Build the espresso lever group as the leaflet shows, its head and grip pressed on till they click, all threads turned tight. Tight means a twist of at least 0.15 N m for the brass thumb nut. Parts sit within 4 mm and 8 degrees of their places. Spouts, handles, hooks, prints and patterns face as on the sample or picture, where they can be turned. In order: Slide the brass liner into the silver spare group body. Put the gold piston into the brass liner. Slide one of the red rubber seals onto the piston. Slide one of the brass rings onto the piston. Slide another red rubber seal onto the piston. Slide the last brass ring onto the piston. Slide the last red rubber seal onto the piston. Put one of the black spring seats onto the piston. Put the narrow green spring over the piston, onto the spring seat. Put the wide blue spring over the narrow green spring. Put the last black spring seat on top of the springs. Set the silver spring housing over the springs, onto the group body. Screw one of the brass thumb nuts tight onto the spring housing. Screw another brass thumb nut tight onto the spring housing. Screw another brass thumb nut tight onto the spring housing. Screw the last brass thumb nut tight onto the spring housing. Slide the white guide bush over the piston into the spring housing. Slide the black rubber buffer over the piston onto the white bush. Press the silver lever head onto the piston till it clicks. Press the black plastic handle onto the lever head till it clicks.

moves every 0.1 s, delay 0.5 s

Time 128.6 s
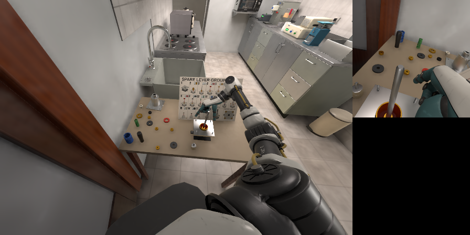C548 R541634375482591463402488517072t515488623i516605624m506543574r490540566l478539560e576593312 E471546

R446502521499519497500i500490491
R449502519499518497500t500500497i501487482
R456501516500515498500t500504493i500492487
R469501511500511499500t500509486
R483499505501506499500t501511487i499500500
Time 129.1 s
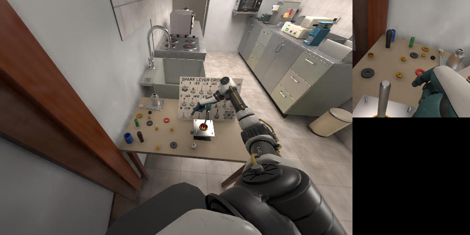C548 R531635379480591465405490528053t515501626i515595626m506543574r490540566l478539560e571597312 E471546

Rt500505499i501496498m500500499r500500499l501500499
Rt499500500i500499499m500500501r499500500l501500500
R501499499500500500500t499499497i500501500
Rt499502495i500499499m500501500l500500499
Rt500500495i500500499m500501500l500499500
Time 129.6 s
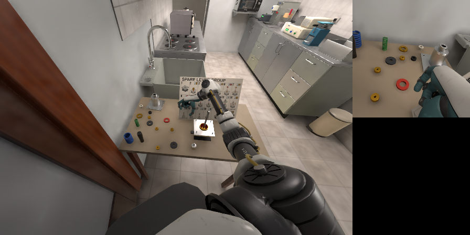C548 R509636388474591469415494553037t516509619i516579609m506543574r490540566l478539560e557605314 E471546

R499498498t499500500i500498499 B501499504
Rt501501497i500501500r501500500l500500501 B505496517
B510492535
B514488550
Rt500500499 B517486559
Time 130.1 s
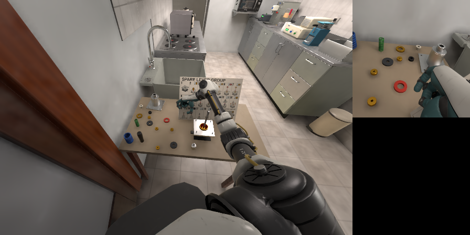C548 R507636389474592470416494554031t516515611i516578608m506543574r490540566l479539559e555605314 E471546

B518486563
B516487559
B514489550
B510493535
B504497516
